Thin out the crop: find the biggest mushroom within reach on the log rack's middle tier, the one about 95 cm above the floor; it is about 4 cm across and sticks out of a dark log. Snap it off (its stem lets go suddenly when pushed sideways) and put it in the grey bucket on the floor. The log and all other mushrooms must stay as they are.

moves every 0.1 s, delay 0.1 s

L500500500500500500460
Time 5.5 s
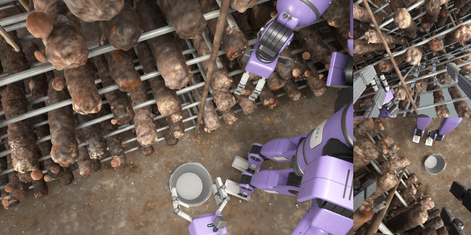C571 R572708357500600500459500409128e624613414 L519711265478528594403481484128e597748201

R498505494501499498500 L496497503499501501460
R495512484503498494500 L490492506499502503460
R492520472504497491500 L481487510498502504500
R491527462504497490500 L474483514497503506500
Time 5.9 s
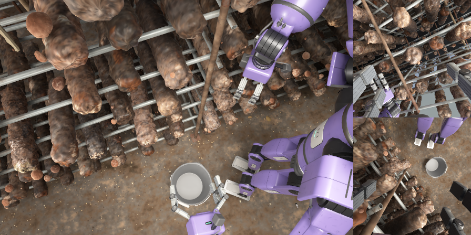C571 R571712353506600503461505408128e617612410 L516709267479529594404478486127e593747201

R493530456504497490500e436505454 L473479517496504507460
R501500501500500500500 L509504497501499498460
L521514489503497495460
R503500498 L512508491502498498460
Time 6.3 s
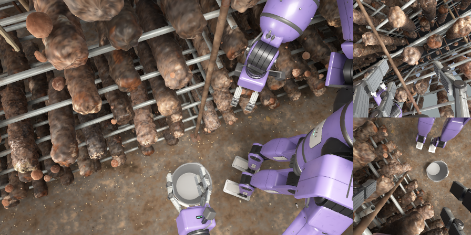C571 R570715350510599505463508408128e607612405 L514707268480530593404476487086e588745200

R499498498 L499499498500500500460
L498502501500500499472
hold
R501499502499500501500 L500497501
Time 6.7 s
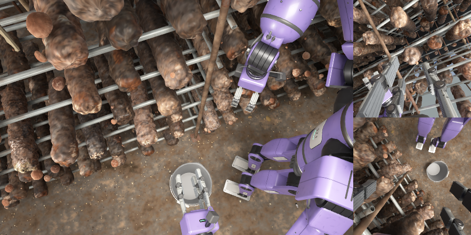C571 R569715350510599505463508408128e608612405 L513707268480529594404476487045e588745200

R502496504499500502500 L494489501503502498500
R502495507499501503500 L486481504507504496500
R500495509498501503500 L478472508511506494500
R501496508 L475466511514507493500
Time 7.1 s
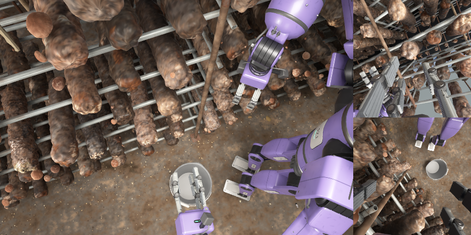C571 R570713352506600503462505408128e613612409 L508699270487521597402483490045e579742202

R501497504 L474462511514508492500e458490518
L474462509514508492500e459488520
L473463509514507493500e462488521
L474463509514507493500
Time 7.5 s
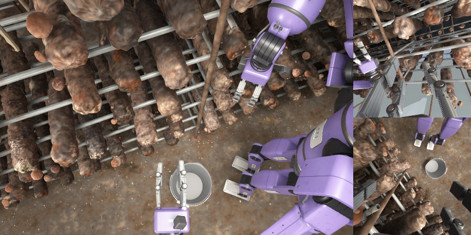C571 R570712353506600502462504408128e615612410 L498685273499503600400494499045e565739208

L474463510514507492500
L474462510514507492500
L474463510514507493500
L474463509514507493500
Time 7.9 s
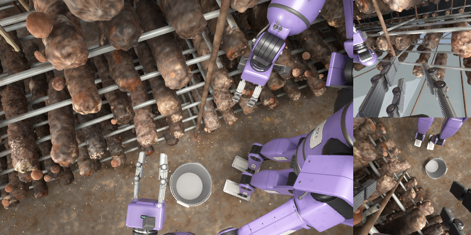C571 R570712353506600502462504408128e615612410 L486669278510481598401505511045e549732218

L473463509514507492500
L475465509514507492500
L480471508511505494500
L486480505508503496500
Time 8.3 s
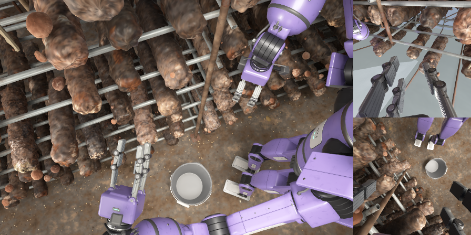C571 R570712353506600502462504408128e615612410 L475653281518460590404512525045e537723229

L493490502504501498500
hold
L500500499
hold
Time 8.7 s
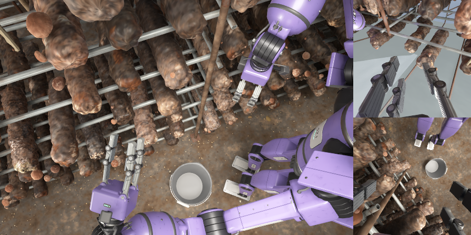C571 R570712353506600502462504408128e615612410 L473649282519456588405513527045e533720233

hold
R505490498500501504500 L499501503498500502500
R510478494499502508500 L497502506496499505500
R514464489499504512500e539484501 L496502508495498508500
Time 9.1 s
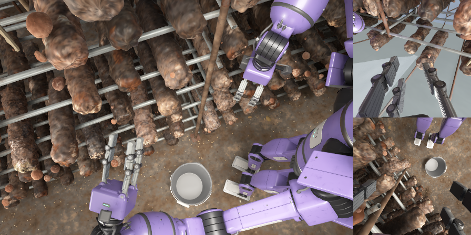C571 R572707352500600502460501408128e621610411 L472650284520459589404511526045e532718233

R516456484499506514500e544482498 L495503510493498510500
R510452479500508513500e535480491 L493503511492498510500
R502453476501510510500e517482487 L492505512492498510500
R494457470501512506500e496483482 L491506511492498510500
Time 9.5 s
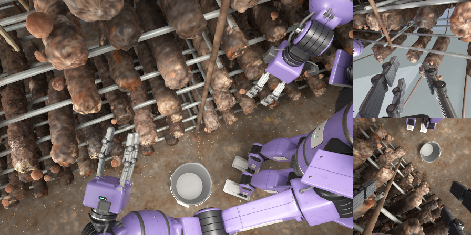C571 R577690345482598502452493413128e634604409 L470651288522470593403500523045e529712234

R489463464501511503500e479483476 L491505511492498510500
R486474457502509501500e464483469 L492504511492497511500
R485486452502506501500e457484459 L493503511492497511500
R484504451503503501500 L493504511492498510500
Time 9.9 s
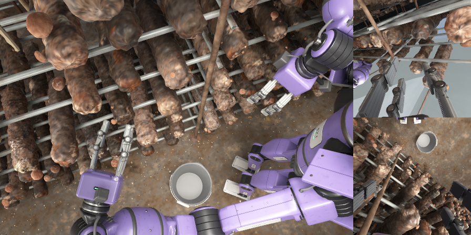C571 R572676329478597508439493421128e627597398 L466653293523485596403487521045e526705235

R484518453503499501500 L492504511492498510500
R484530458502496501500e455500456 L492503511492498511500
R485537462500495500500e445517469 L492504511492498511500
R485541465498494499500e443528479 L493504512492498511500e497493501
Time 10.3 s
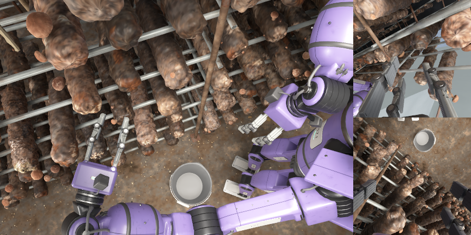C571 R566684309476596512441496420128e608592378 L463654297522499598406474521045e523698236

R485543467496493497500 L492506512492498510500e496486507
R485541467493493497500e462526481 L492501511492499510500e497482508
R486541466491493497500 L494500511492499511500e497482506
R487545466489494495500 L493510512491498510500e497491504
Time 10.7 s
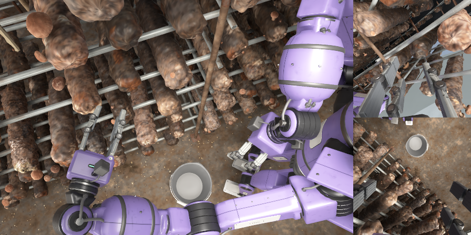C571 R560701295479598504448493415128e588602367 L460655302518514597411461522045e521691238

R483540465487495495500 L491503512493498511500
R481539464486495495500 L491503511493498510500
R483539462484495495500 L492506511492498510500
R484536460483496496500 L493503510492499511500
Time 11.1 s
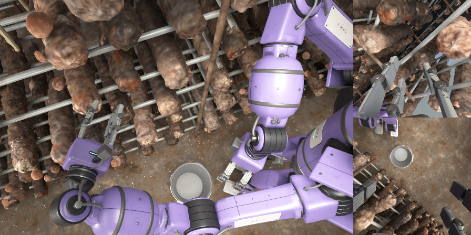C571 R553719279488598485453481414128e573619363 L456658307512528595417451525045e520687240

R483533459482497496500 L493503510492499510500
R483531457481497496500e479550497 L493503509494499508500
R483530455481497497500e482552496 L494503506496499506500
R484527454481498497500e485554495 L497501503498499504500
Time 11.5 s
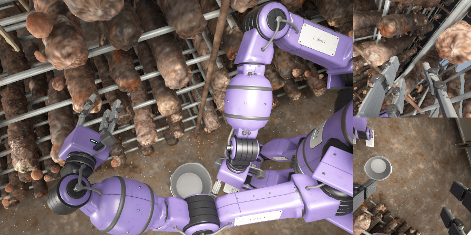C571 R545734258496590457456460420128e560645361 L453660312506539592424442530045e519682243

R485524454480499498500e487556494
R486520455480500498500e491556494
R487518456480500499500e494558492
R488516457480500500500e499557491 L500499500500500500500
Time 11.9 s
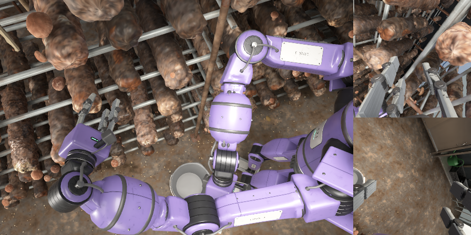C571 R539742239500575433454441434128e556669358 L453660312505540592425441530045e519682243

R491515459480501500500
R492513462480502500500
R493511465480503500500
R495509471480504500500
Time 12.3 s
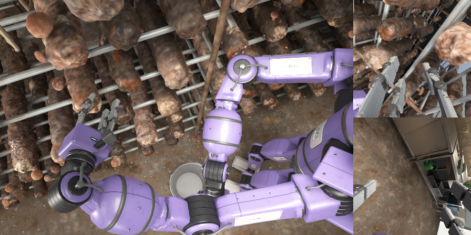C571 R536747224500556417453427451128e558688354 L453660312505540591425441530045e519682243

R496506477481505500500
R498504487481505500500
R501500497481505500500
R503496510481506499500
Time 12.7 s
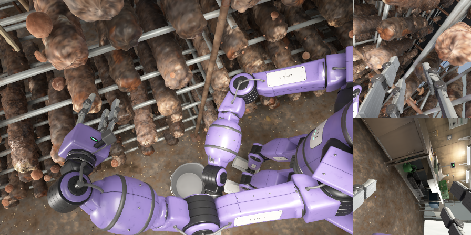C571 R535748216494527404450416480128e571723353 L453660312505540591425441530045e519682243

R504493521482507500500
R506490532482507501500
R510488539482507501500
R513486544482507501500
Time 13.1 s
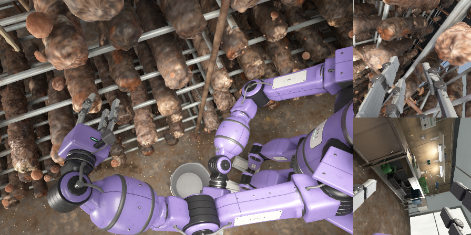C571 R537745226485504401450414504128e586741358 L453660312505540591425441530045e519682243

R516485546482508501500
R518484546482508501500e572536504
R520483546483508501500
R520483547483509502500
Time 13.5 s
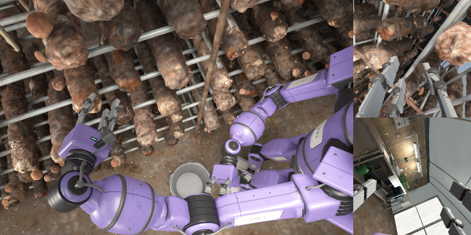C571 R545737249472476407454418535128e623761364 L453660312505540591425441530045e519682243

R520485548484510501500
R520486549485510501500
R520487550487510501500
R521488550488510501500e558501492 L500500500
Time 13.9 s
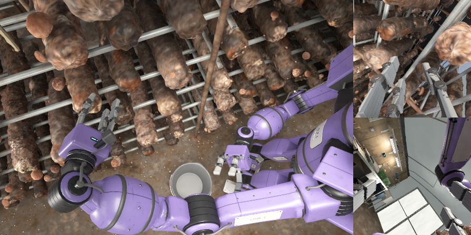C571 R552732267460459418461426555128e646766361 L453660312505540591425441530045e519682243

R522489549489509501500e554497494
R523489549491508501500e551494494
R523489548493508501500e548491495
R524490547494508501500e546489497
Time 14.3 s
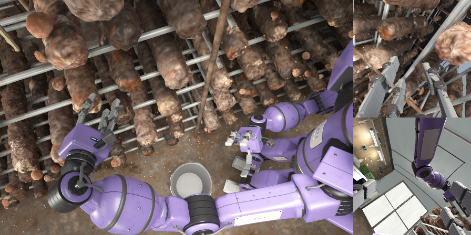C571 R561727289450449430471434569128e669765359 L453660312505540591425441530045e519682243

R526490547494508501500e545487498
R526490547495507500500e544485498
R526488547496507500500e543482500
R527487546497508500500
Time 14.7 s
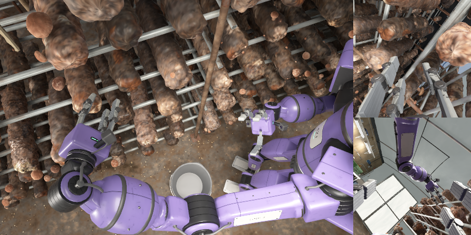C571 R572723310442445440479439576128e689759359 L453660312505540591425441530045e519682243

R526489545498508499500
R522492537498507499500e532483484
R515493528498506500500e522489479
R508496514e510495486
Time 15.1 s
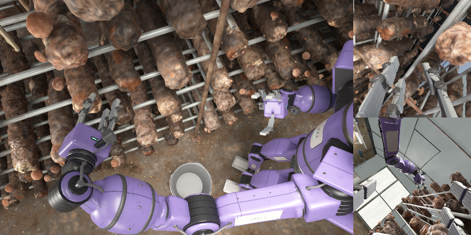C571 R582719327434445448487441579128e706751357 L453660312505540591425441530045e519682243

hold
R500499501
hold
R500500500500500500500
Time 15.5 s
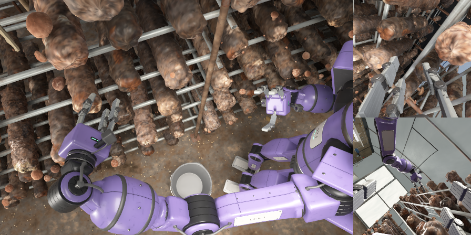C571 R584718330434444450488441580128e709749354 L453660312505540591425441530045e519682242

R499502499 L499504500
R499506500500500499500e500501495 L498509501500500499500e497507497
R500510500e500502492 L498514501e494514494
R500513500499500499500e500504492 L498518501499500499500e492520492
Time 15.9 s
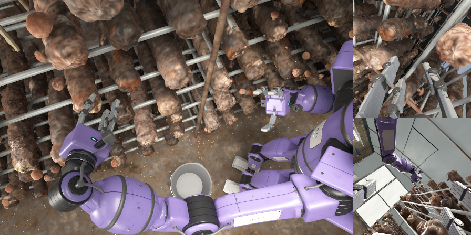C571 R584720330433445450488442580128e708749353 L452663312505540591425442530045e518683242

R500514500e499506493 L499515500e491522491
R500517500500500500500e499509494 L499518500e490527491
R500520500500500500500e498511494 L500520500e490530491
R500523500e498513494 L501522500e492530491
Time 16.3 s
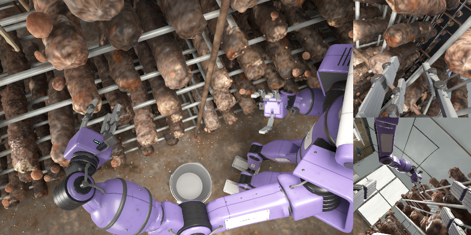C571 R583729330432446450487442581128e708753349 L451674313505541591424443531045e514697237

R500525499e498514494 L501523499e494529491
R500523499e498515495 L501522499e494527493
R500520500e499515497 L501519499e494524495
R500518501e499515499 L501516500e494522496
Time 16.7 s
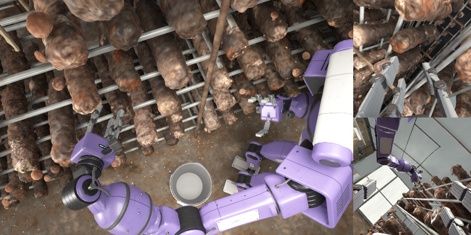C571 R584738330433445450487442581128e708758347 L452682312505541591424442530045e512707235

R500518500e499516499 L501517500e495522496
R501519500e499516498 L500519500e495522496
R501520500e499517498 L500519500e496522496
R500521500e499518498 L501519500e496523497
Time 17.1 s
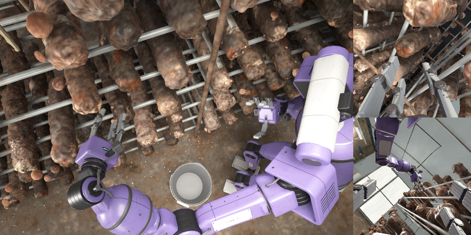C571 R584748330433445450487442581128e707766347 L452691312505541591424442530045e510719232

R499521500e498519498 L501520500e497523497
R500519500500500501500e499518499 L501518500e497521497
R500518500e499517499 L500517499e497520498
R500518500e499516499 L500517499e498520498
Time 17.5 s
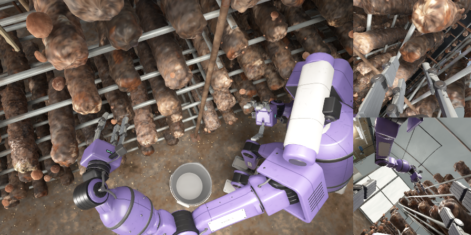C571 R584755330433445450488442581128e707772346 L452699312505541591424442530045e509726231

R500519500e499516499 L500519500e498519497
R500519500e500516499 L500519500e498520497
R500521500e499517499 L500520500e499521497
R500521500e499517499 L501520500e499521497
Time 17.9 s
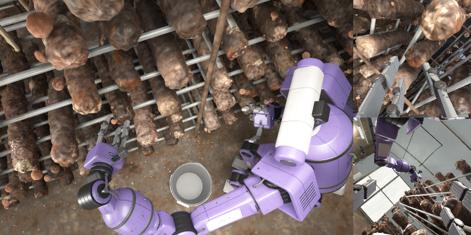C571 R584765330433445450488442581128e706782346 L452708312505541591424442530045e508737230

R500520500e499517499 L500519500e499520498
R500519500e499517499 L500519500e499520498
R500521500e499517499 L500521500e499521497
R500521500e499517499 L500521500e499521497
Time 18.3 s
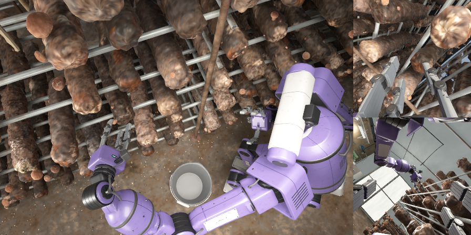C571 R584772330433445450488442581128e706787345 L452715312505541591424442530045e507744229

R499521500e498518499 L500521500e499521497
R499520500e498518500 L500520500e499521498
R500522500e498517500 L500521500e499521497
R500521500e499516499 L500520500e499520497
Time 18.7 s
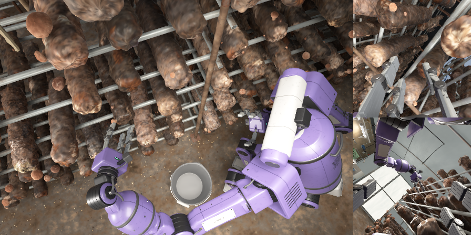C571 R584783330433445450488442581128e705797345 L452726312505541591424442530045e507755227

R500521500e498516499 L500521500e499521497
R500519500e499516500 L500520500e499520498
R500520500e499516500 L500520500e498520498
R500520500e498517500 L500520500e498521498
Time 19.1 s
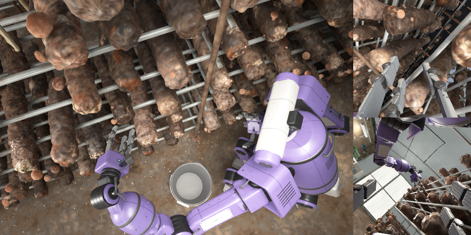C571 R584791330433445450488442581128e705802344 L452733312505541591424442530045e506762226

R500522500e498517499 L500522500e498522497
R500521500501500500500e498517500 L500521500e498521497
R500522500e498517500 L499522500e498522497
R500521500e498517500 L500521500e498522497
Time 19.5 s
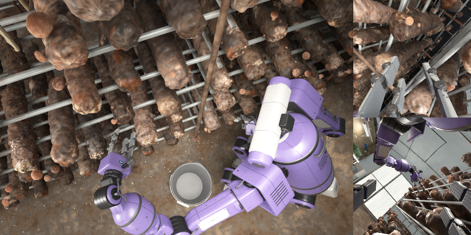C571 R584801330433445450488441580128e704811344 L452744312505541591424442530045e505773225

R500521500e498517500 L500521500e498522497
R500521500e498517500 L500520500e498522497
R500522500e498517500 L500521500501500501500e497523497
R500521500e498517500 L500520500e497522497
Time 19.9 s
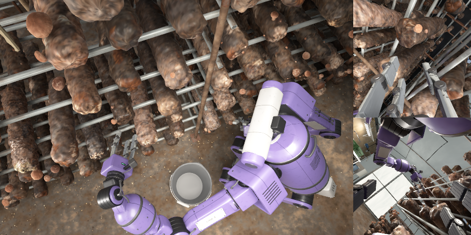C571 R584809330433445450488441580128e703816344 L452752312505541591424442530045e504781224

R500517500e499516501 L501517500e496520498
R500514500500500501500e499514501 L501513500e496516499
R500511500e499510501 L501510500e497511499
R500507500e499506500 L501506500e499506498
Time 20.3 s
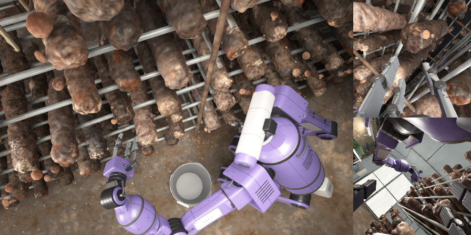C571 R583817330433445450488441580128e703823344 L453759312505540591425441530045e503790223

R500505500e501503500 L500504500
R500502500 L500502500
hold
hold
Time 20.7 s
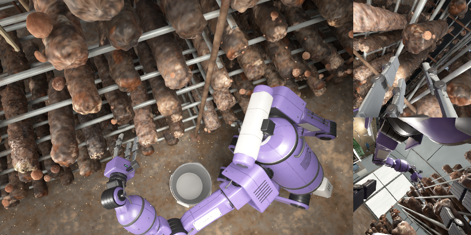C571 R583818330434445450488441580128e703825344 L453759312505540591425441530045e503791222

hold
R500501500 L490500505497503499500
L480498509493506498500
L473496514491507497500
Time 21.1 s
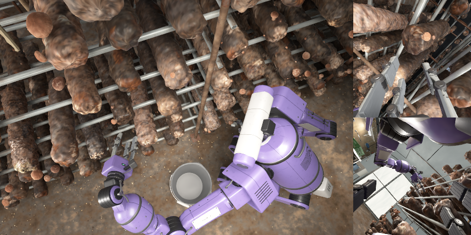C571 R584818330434445450488441580128e703825344 L450759313508543590425443534045e501790224

L469495515490508496500
L470495516490508496500e475464562
L474498519490507497500
L481502519491506498500
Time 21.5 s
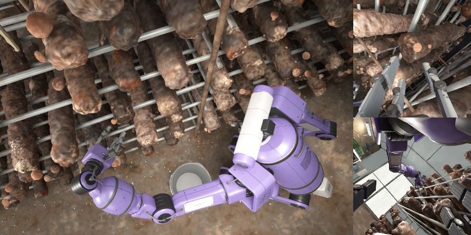C571 R584818330434445450488441580128e703825344 L437757320522554581428453551045e490776247

L488503515493504499500
L494503509496502499500
L497503504498500500500
hold
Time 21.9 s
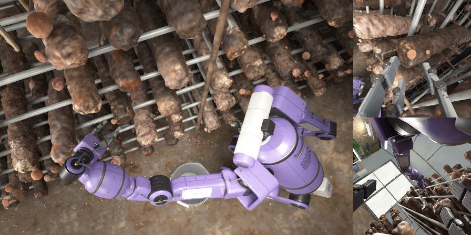C571 R584818330434445450488441580128e703825344 L433758325528560575430460559045e487763264

hold
hold
L502506509500500500491
L505513517e498513496
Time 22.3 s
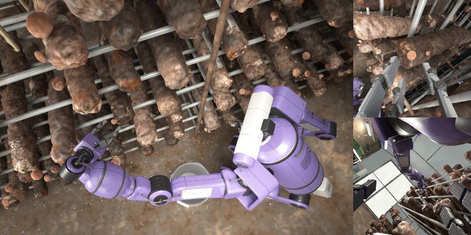C571 R584818330434445450488441580128e703825344 L433758325528560575430459558045e487763264

L506517521e499515494
L506516518
L505512514
L503508510
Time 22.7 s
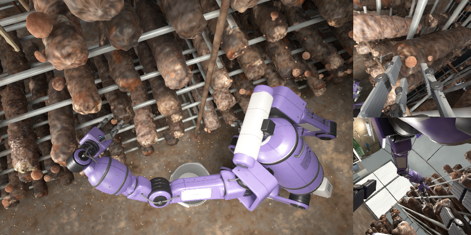C571 R584818330434445450488441580128e703825344 L436765334528560575430460559036e487770262

L502503505
hold
hold
L500501500500500500482
hold
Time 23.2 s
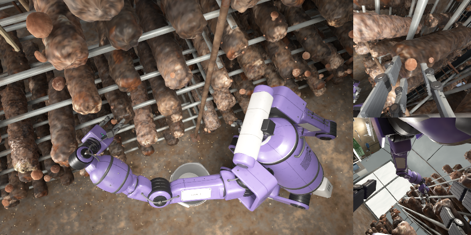C571 R584818330434445450488441580128e703825344 L436766336528560575430460559036e487771262

hold
hold
hold
hold
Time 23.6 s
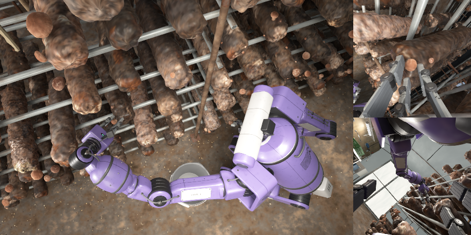C571 R584818330434445450488441580128e703825344 L436766336528560575430460558021e487771262

hold
L500500500500500500495
hold
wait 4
L500500500500500500492
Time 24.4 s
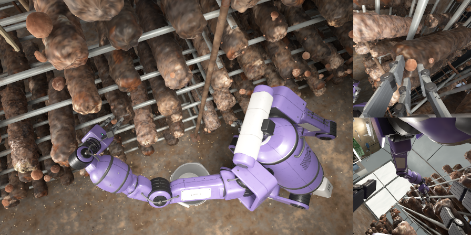C571 R584818330434445450488441580128e703825344 L436766336528560575429460558021e487771262

hold
L499501500499502500500
L499500501497504500500
L498500501496506499500
